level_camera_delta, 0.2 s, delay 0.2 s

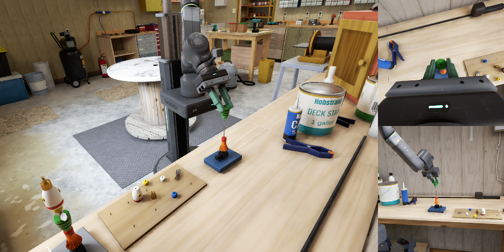R 105 275 627, 39 74 -54, -82 0 -58, 27. Camera 495, -2 48 88, 100 4 0

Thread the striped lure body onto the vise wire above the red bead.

R500564500500500500495
